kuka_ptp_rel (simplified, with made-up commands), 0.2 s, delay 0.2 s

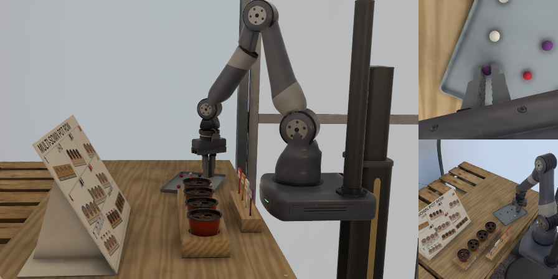R joints 25 27 119 0 34 -141, 333 -128 27, 0 0 -100, 90 44 0, 12. Torso joints 514. Base. Camera 501 1541 447, -10 -98 -18, -100 10 2

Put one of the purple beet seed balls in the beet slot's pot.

PTP_REL {A1 -6.34, A2 -5.83, A3 -0.28, A4 -0.06, A5 6.05, A6 5.88}
GRIP(8.7)
